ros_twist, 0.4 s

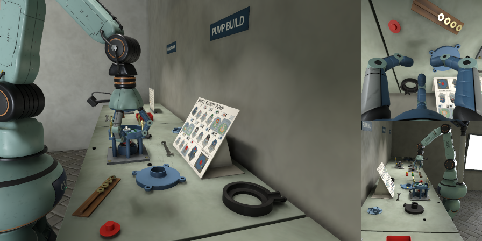R 320 -168 1060, 1 0 -100, 50 87 1, 38, tips 0 -27 132, 24 14 133, -23 13 132. Base. Camera 293 -820 1258, 27 94 -22, 96 -27 1

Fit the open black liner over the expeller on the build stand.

twist: {linear: {x: 0.000, y: 0.000, z: 0.000}, angular: {x: 0.00, y: 0.00, z: 0.00}}
gripper: {position: 0.039}
thumb: {thumb_x: 0.000, thumb_y: 0.000, thumb_z: 0.000}
index: {index_x: 0.000, index_y: 0.000, index_z: 0.000}
middle: {middle_x: 0.000, middle_y: 0.000, middle_z: 0.000}
cmd_vel: {linear: {x: -0.004, y: -0.104}, angular: {z: 0.000}}
